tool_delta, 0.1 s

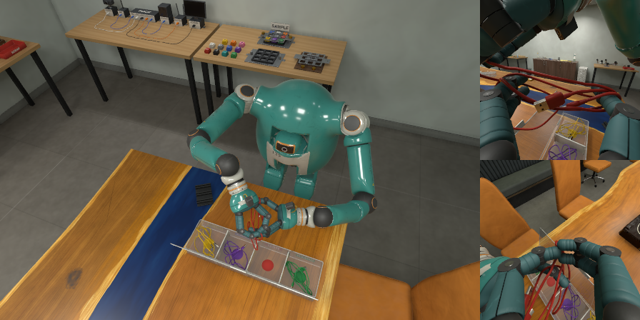R 23 844 436, 38 62 -69, -87 0 -48, 0, tips 0 -7 130, 12 4 130, -12 4 131. L 5 886 530, -100 -7 0, 0 1 100, 98, tips 0 58 146, 12 -57 147, -12 -57 147. Base. Camera 2017, -3 75 66, 100 4 0

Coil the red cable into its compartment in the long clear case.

R500498500500500500522t500483501i500519501m500518500 L500500500500500500501t500501499i500499500m500500500 B500500500
